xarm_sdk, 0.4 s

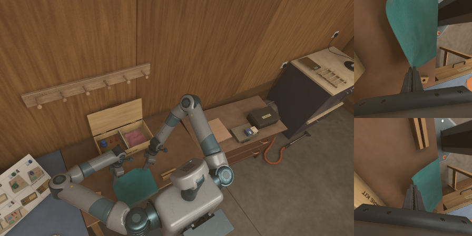R 452 5 92, -7 33 -94, -87 44 22, 2. L 451 226 95, -20 26 -94, -98 0 21, 2. Base. Camera -151 355 1537, 47 -42 -77, -51 -85 14
right.set_servo_cartesian([452.2, 4.5, 92.3, 166.9, 14.6, -120.0])
right.set_gripper_position(16)
left.set_servo_cartesian([451.1, 225.8, 94.9, 167.6, 14.9, -93.3])
left.set_gripper_position(13)
base.move(0.0, 0.0, 0.0)

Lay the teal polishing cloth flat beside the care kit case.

right.set_servo_cartesian([546.1, 5.7, 40.7, 181.0, 7.5, -129.5])
right.set_gripper_position(0)
left.set_servo_cartesian([544.2, 225.3, 42.4, 179.2, 15.2, -90.2])
left.set_gripper_position(0)
base.move(0.1, 0.1, 0.0)
